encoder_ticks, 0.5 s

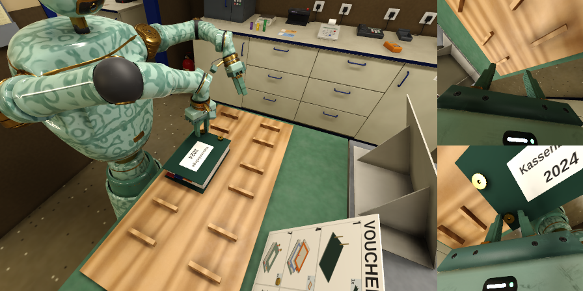R joints 118 -12 -116 87 133 -75 132, 393 107 76, 0 -1 -100, -37 -93 1, 33. L joints 63 83 -51 129 96 -78 -70, 469 334 152, 52 -17 -84, -53 71 -47, 59. Torso joints 301. Base. Camera 702 -408 609, -29 63 -72, 90 43 2
3386,1916,732,3043,3563,1198,3550,33,2768,2989,1469,3512,3139,1155,1255,59,301,0,0,2048

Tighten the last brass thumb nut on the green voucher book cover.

3271,1956,849,3039,3480,1039,2942,33,2768,2989,1469,3512,3138,1155,1255,59,301,0,0,2048
